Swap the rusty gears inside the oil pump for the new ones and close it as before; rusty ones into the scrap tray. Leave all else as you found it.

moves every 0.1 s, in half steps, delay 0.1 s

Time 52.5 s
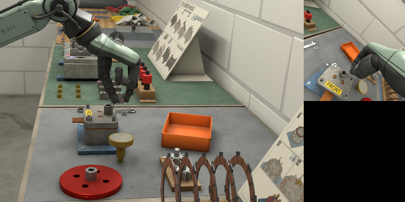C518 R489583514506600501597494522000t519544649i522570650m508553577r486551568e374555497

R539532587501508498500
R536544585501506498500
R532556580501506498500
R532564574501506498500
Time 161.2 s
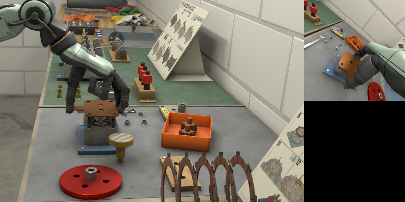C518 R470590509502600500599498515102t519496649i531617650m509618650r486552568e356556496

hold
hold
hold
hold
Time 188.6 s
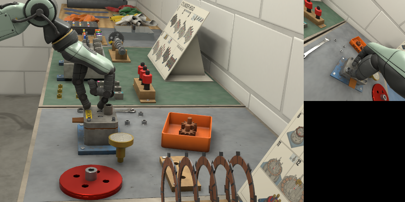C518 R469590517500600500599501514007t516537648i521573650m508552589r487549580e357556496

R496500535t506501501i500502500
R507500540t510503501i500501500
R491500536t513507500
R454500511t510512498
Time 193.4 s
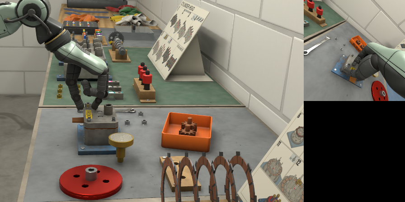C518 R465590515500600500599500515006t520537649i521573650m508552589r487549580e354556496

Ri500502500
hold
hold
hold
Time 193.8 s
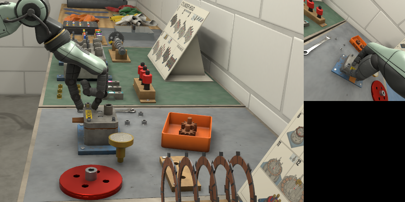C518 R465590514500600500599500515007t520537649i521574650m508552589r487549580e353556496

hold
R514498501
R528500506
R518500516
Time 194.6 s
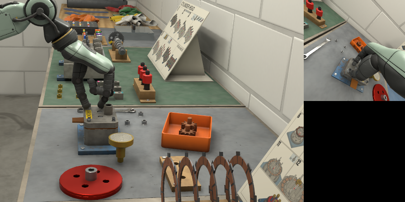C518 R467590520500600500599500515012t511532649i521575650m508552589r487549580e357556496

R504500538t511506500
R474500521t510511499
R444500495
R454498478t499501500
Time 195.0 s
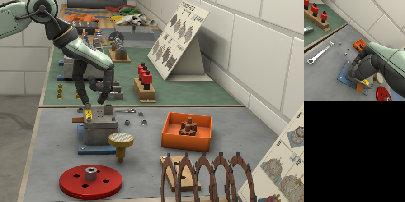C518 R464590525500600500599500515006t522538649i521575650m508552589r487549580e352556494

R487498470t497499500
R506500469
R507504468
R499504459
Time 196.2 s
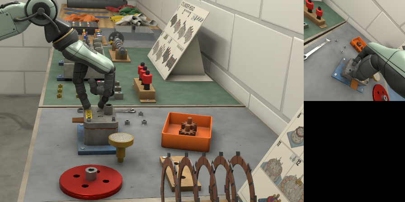C518 R468590519500600500599500515009t511535648i521574650m508552589r487549580e357556496

R501502541t512505500
R473502525t513511499
R442500497
R455498476t499501500
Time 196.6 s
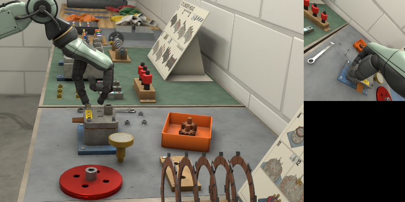C518 R464590525500600500599500515006t523538649i521575650m508552589r487549580e352556494

R489498469t497499500
R506500469t496498500
R507502468t498499500
R499502459
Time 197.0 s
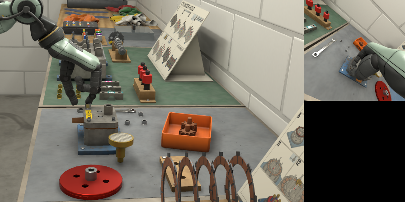C518 R461590520500600501599499516007t520538649i522576651m508552589r487549580e350555495

R495502454
R523502472i499491498
R558500503
R548500526i500499500
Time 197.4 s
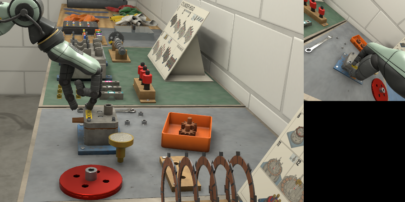C518 R464590513500600501599500515007t520537649i521574650m508552589r487549580e355556496

R513502532
R493500530i500501500
R493500530
R502500537t509502501
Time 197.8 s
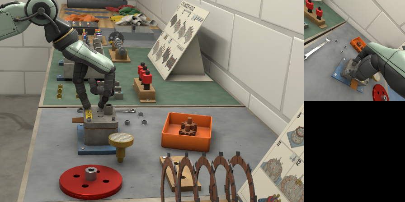C518 R468590519500600500599500515008t511536648i521574650m508552589r487549580e357556496

R503502542t513503500
R471504528t518506500
R441508505t520512499
R456502479t503503500
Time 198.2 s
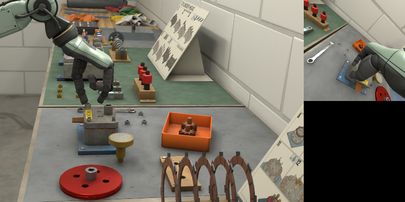C518 R464590525499600500599501515007t523537649i521575650m508552589r487549580e352556494

R489498469t496500500
R504500468t494498500
R504502468t496499500
R500502457
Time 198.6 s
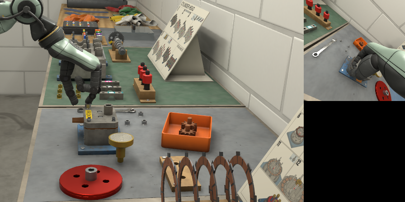C518 R460590521500600501599500516006t521538648i523573650m508552589r487549580e349555495

R501502448
R532504454
R558512479i497498500
R546506515
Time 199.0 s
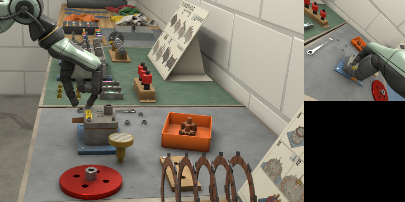C518 R464590513500600501599499515007t520538649i521575650m508552589r487549580e355556496

R509500537
R491498541
R493500535
R501500536t510501501
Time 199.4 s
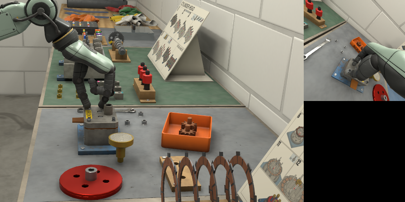C518 R468590519500600500599500514008t510536648i521575650m508552589r487549580e358556496

R501504538t514502501
R469508527t517503501
R439512504t516504501
R457502480t503502500
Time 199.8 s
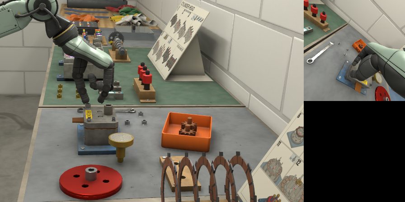C518 R464590525499600499599501515007t522537649i521575650m508552589r487549580e352556494

R489496469t496500500
R504500468
R504502468
R497504458i499500500
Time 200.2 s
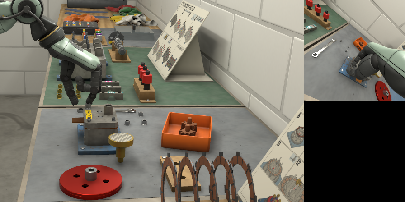C518 R461590521500600502599499516006t521538649i522574650m508552589r487549580e350555495

R494504448t499500500i498501500
R513506452
R530514477i498498499
R530504503
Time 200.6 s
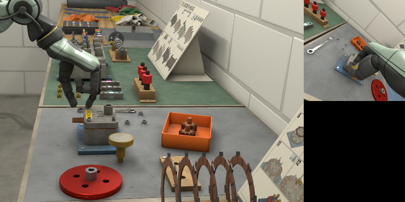C518 R462590513500600501599499515007t520538649i521576650m508552589r487549580e352556495

R513500512i500499500
hold
R496498499
hold
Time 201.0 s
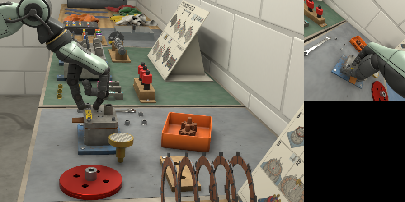C518 R465590515500600500599500514007t519538649i521575650m508552589r487549580e353556496

hold
hold
hold
hold
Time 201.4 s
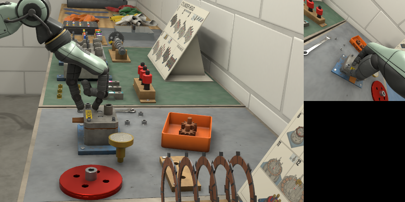C518 R465590515500600500599500515007t519538649i521574650m508552589r487549580e353556496

hold
R501500496
hold
R500500500
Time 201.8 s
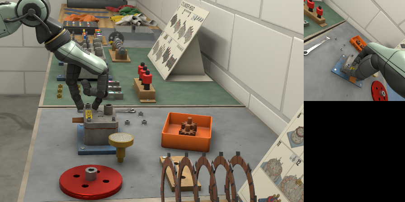C518 R465590514500600500599500515007t519538649i521574650m508552589r487549580e353556496

hold
hold
hold
R502476501t500498500i500502500
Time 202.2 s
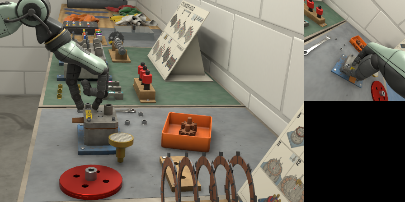C518 R465590514500600500599500515007t519538649i521574650m508552589r487549580e353556496

R510454507
R537456528
R565474549
R581496559
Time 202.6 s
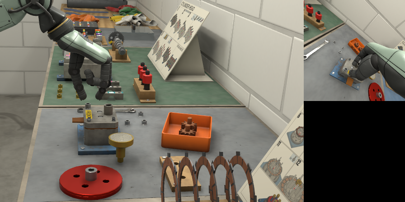C518 R470582518500600500599500514009t519536649i521576650m508552589r487549580e364556497

R583516563
R578534559
R570550553
R564564548
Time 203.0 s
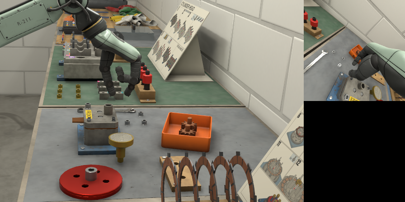C518 R488587531499600500599501515009t519536649i521576650m508552589r487549580e381553502

R557570543
R545560534
R530546523501500498500
R514526511
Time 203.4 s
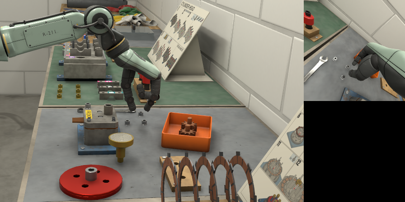C518 R499600540499600500599501515009t519536649i521576650m508552589r487549580e389551506

hold
hold
hold
hold
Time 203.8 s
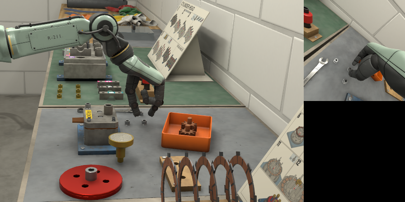C518 R500602540499600500599501515009t519536649i521576650m508552589r487549580e390551506

hold
hold
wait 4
R502500501
hold
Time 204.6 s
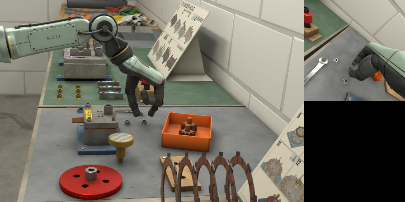C518 R500602540499600500599500515009t519536649i521576650m508552589r487549580e390551506

R502500501
hold
hold
R500508500500490500500
R502518501500484500500
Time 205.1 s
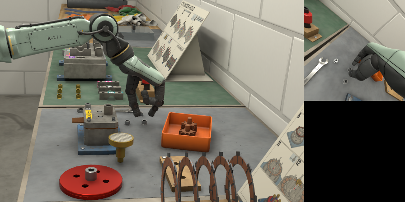C518 R501603541499600500598501518009t519536649i521576650m508552589r487549580e390551506

R503524500500488500500
R501524498500494500500
R500516500
hold
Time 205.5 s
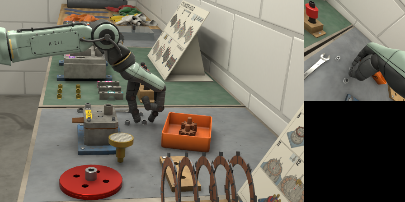C518 R501608541499600500597501523009t519536649i521576650m508552589r487549580e390550505

hold
Rt500503500i500498500
Rt500506500i500495500
Rt500506500i500494500
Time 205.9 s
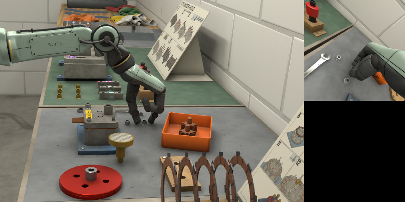C518 R501608541499600500597500523006t519538649i521575650m508552589r487549580e390551505

Rt500506500i501494500
R498502499t500505500i501494500
Rt500502499i500497499
Rt501505498i501493498m500500499r500500499
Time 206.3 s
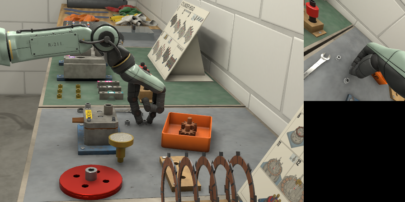C518 R501608541500600500597500523000t519542649i521571651m508552589r487549580e390551505

Rt501509497i501491497m500499496r500500496
R500498500
R498482496i502491497m500500496r500500496
R496462492t501509497m500500496r500500497
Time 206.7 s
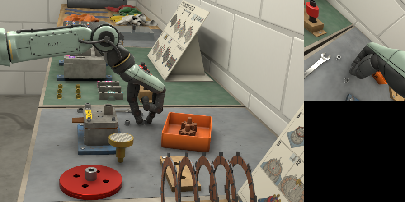C518 R501606540499600500597501523000t519542649i521570650m508552585r487549576e390551505

R488444473500502500500m500500496r500500497
R479434452m500500496r500501497
R473436437499504502500
R472440431499504502500m500500496r500501497
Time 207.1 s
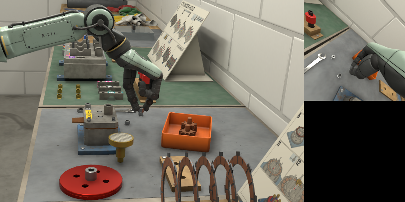C518 R497593531500600500598500521000t519543648i522570650m508552581r487550572e386552502

R470446427499504502500
R468450423499504502500t502509498m500501497r500501497
R466462419499506502500
R464476415499506502500
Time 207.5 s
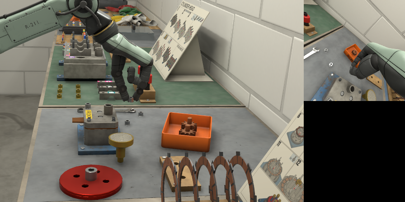C518 R488582513500600500598500518000t520543649i522570650m508553577r487551568e380554498

R463494417499504502500m500501499r500501499
R466510422499504502500
R479526449
R491534476500502500500
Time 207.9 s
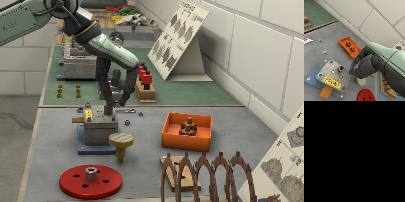C518 R482584499499600500599501515000t520543649i522570650m508554576r487552568e373555495

R498524493
hold
hold
hold
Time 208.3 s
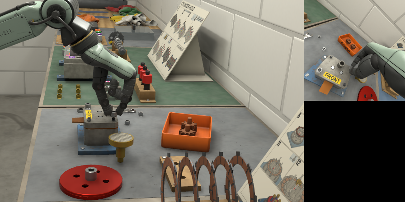C518 R482587499499600500599501515000t520543649i522570650m508554576r487552568e371555495

hold
hold
R500500500
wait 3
R501502498
R501508498
R500510500
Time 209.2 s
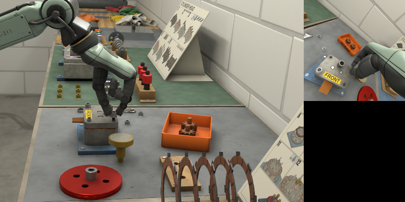C518 R482588498499600500599501515000t520543649i522570650m508554576r487552568e371555495

hold
R498502499
hold
R500500500t503509497
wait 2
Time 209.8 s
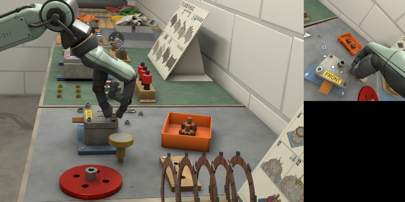C518 R482589498499600500599501515002t520542649i521571651m508554576r487552568e371555495

Rt501505499i500496499
Rt499500500i499500500
Rt500499500i500501500
hold
Rt500499500i500501500
Rt500499500i500501500
Rt500496500i499504500
Ri500503500
Rm500499503r500499503
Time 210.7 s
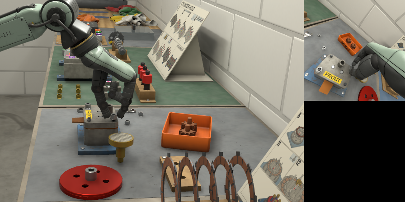C518 R482589498499600500599501515007t520538649i521574651m508554576r487552568e371555495

Rm500497505r500499506
R499502494i499500500m500499508r500499506
R502504484m500500505r500499507
R503504480m500500504r500499506
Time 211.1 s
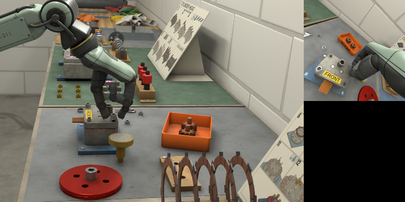C518 R482589497499600500599501515007t520537649i521575651m509552583r487550575e371555495

R504504478m499500503r500498505
R511504486
R525502497m500500503
R523500510m500500503
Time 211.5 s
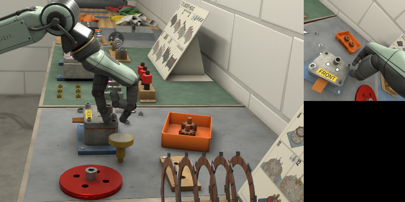C518 R485590494499600500599501515007t520537649i521575651m508552586r487548580e374555494

R506500522
R494500528m500501502
R494500531t501501500
R501500536
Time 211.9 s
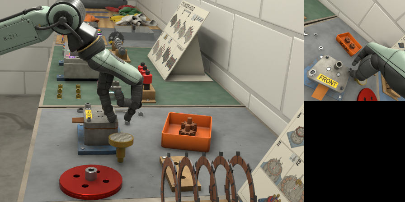C518 R485590498499600500599501515010t512535649i521575651m508552589r487548580e374555495

R507500540t509503500
R489500532t512508500
R453500509t510513498
R444500488t502505499
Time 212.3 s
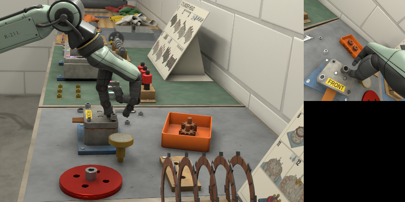C518 R481590504499600500599501515007t522538649i521575651m508552590r487548580e369555496

R475498473t498500500
R501500468i500499499
R507502470500500500500t497498500
R501502463
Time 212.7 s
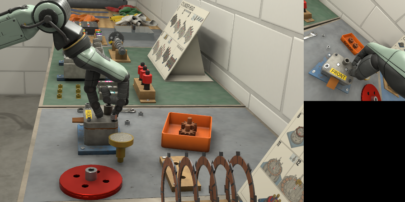C518 R478590500500600501599500516008t520538649i522578651m508552590r487548580e367556496

R493502452
R508502463i500491498
R546500489i500490498
R557498518i500498500
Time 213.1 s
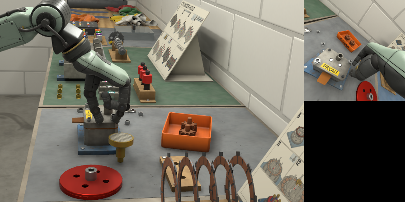C518 R482590493500600501599500515007t519538648i521574650m508552590r487548580e371555495

R527500531
R500502530
R493498530i500501500
R497498533t506501501
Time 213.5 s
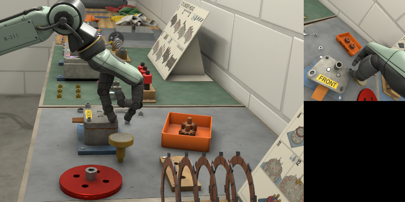C518 R485590498500600500599500515009t512535648i521574650m508552590r487548580e374555495

R505500539t509503500
R492500534t511508500
R454500511t509512498
R444502485t502504499
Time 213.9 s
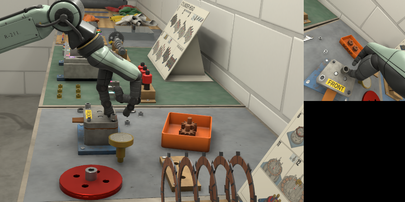C518 R482590504500600499599500515006t522538649i521575650m508553590r487548580e369555496

R473498472t498500500
R499498469t497498500
R506502469t497498500
R503502462
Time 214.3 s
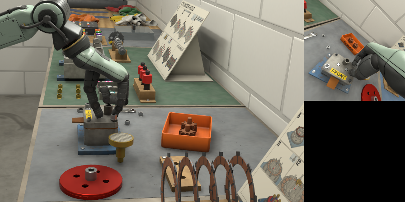C518 R478590500500600501599500516008t520538648i522577651m508553590r487548580e366556496

R493502452
R506502462i499491498
R546500489i500490498
R558498516i500497500
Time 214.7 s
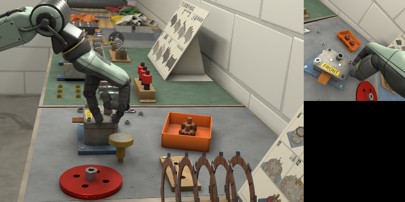C518 R482590493500600501599500515007t519537648i521574650m508552590r487548580e371555495

R527502531i500501500
R501502531
R493498530i500501500
R497498533t506501501
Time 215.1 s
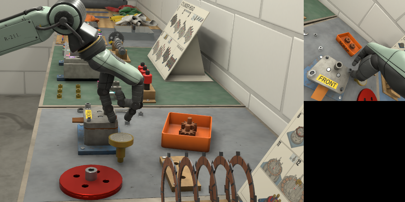C518 R486590498500600500599500515009t512535648i521574650m508553590r487548580e374555495

R506500542t509503501
R489500534t512508500
R454500511t510512498
R444502485t502504499
